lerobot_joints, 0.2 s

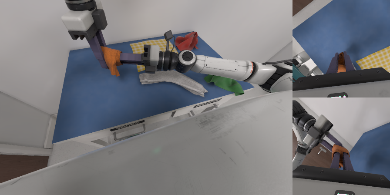R joints 54 58 -68 121 139 -6 167, 476 -9 901, 41 91 -1, 49 -24 -84, 12. L joints 106 12 -89 75 105 -98 -50, 488 24 882, 0 0 -100, 91 -42 0, 21. Torso joints 183. Base. Head -19 58. Camera 135 -22 1137, 50 -17 -85, -32 -95 0
{"right_j1.pos": 53.6, "right_j2.pos": 57.6, "right_j3.pos": -68.1, "right_j4.pos": 121.0, "right_j5.pos": 139.4, "right_j6.pos": -6.4, "right_j7.pos": 166.6, "right_grip.pos": 9, "left_j1.pos": 106.5, "left_j2.pos": 11.6, "left_j3.pos": -89.4, "left_j4.pos": 75.4, "left_j5.pos": 104.8, "left_j6.pos": -97.8, "left_j7.pos": -49.7, "left_grip.pos": 17, "t1.pos": 183.1, "forward.pos": 0.0, "left.pos": 0.0, "turn_left.pos": 0.0, "pan.pos": -18.7, "tilt.pos": 58.1}

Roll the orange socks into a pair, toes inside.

{"right_j1.pos": 53.5, "right_j2.pos": 57.5, "right_j3.pos": -68.0, "right_j4.pos": 121.0, "right_j5.pos": 139.5, "right_j6.pos": -6.5, "right_j7.pos": 166.5, "right_grip.pos": 10, "left_j1.pos": 106.5, "left_j2.pos": 11.5, "left_j3.pos": -89.4, "left_j4.pos": 75.4, "left_j5.pos": 104.8, "left_j6.pos": -97.8, "left_j7.pos": -49.6, "left_grip.pos": 14, "t1.pos": 183.1, "forward.pos": -0.1, "left.pos": 0.0, "turn_left.pos": 0.0, "pan.pos": -18.7, "tilt.pos": 58.1}
